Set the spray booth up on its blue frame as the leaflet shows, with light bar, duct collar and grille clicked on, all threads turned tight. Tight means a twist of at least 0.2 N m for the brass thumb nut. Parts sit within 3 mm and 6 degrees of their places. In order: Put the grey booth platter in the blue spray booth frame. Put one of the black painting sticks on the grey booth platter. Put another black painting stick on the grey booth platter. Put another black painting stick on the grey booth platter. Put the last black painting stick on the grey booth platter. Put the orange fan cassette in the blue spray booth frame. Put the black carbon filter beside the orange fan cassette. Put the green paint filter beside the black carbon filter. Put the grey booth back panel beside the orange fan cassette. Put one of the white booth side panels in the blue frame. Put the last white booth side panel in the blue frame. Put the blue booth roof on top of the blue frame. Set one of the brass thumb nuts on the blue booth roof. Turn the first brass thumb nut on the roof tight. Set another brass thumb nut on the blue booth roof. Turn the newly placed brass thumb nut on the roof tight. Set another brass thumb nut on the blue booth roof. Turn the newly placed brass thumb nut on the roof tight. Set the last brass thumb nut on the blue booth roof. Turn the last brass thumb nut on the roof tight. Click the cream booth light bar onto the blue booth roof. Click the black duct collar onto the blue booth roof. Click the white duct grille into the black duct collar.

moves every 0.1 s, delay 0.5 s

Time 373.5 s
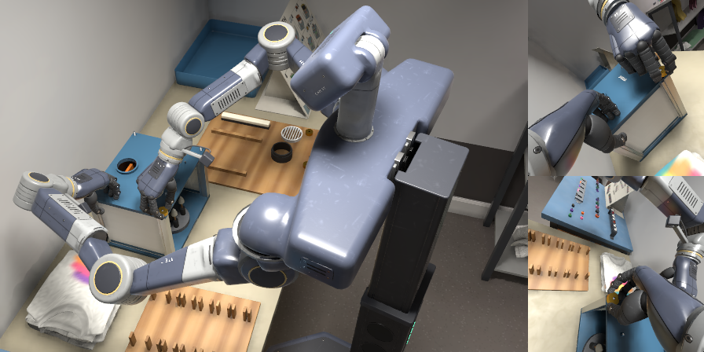C547 R435759470501600500425501434010t515533623i529560625m501557623r490540560l479541554e506687541 L399760477511598519446522419034t515478624i521429625m504429625r488428621l473427609e430722394

R498499500501520500500t509521492 Li499501500
R498499500500520500500t510523492
R499499500500519500500t511528489i497486494m500489495r500501499 Lm499500502
R500499499500519500500t512534485i497483493m500487494e489499489
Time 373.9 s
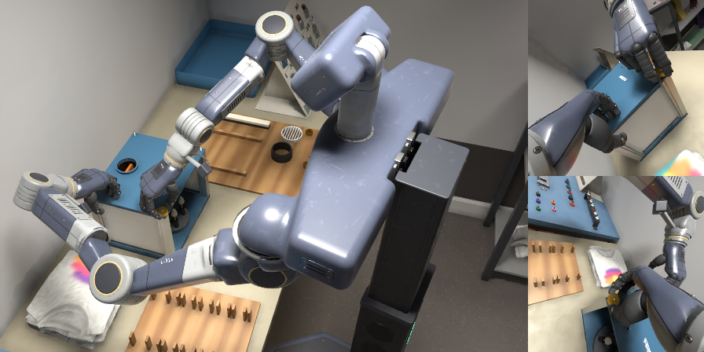C547 R435759469500600500410500457014t510533623i525561625m505562624r490541557l478541552e504680538 L399760477511598519446522419034t515478624i522428625m504429625r488428621l473427609e430722394

R500499499500520500500t513534484
R500499499500520500500t514534484i497483493m500486494
R500499498500519500500t515533485
R499499498501518500500t516532485i496482493m499489495e487500485
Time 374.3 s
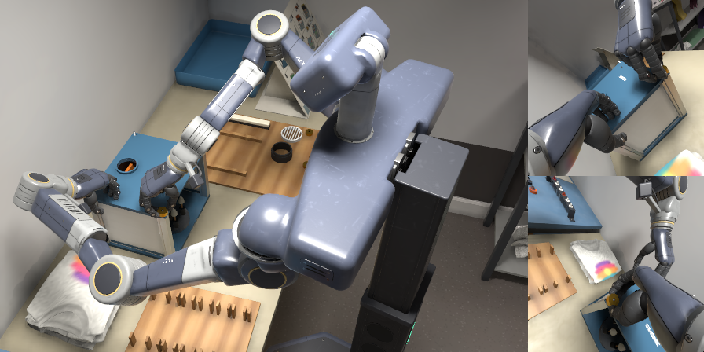C547 R435759469500600500401500485015t510531624i524562625m506561624r490542557l478542551e501680535 L399760477511597519446522419034t515478624i521429625m504429625r488428621l473427609e430722394

R499499498501512500500t518530487i495483493m499490496 Lm500499502
R499498498500505500500t519528488i495485494m499491496
Rt519527489m500492497 Lm500498502
Rt520526489i497486495m500493497
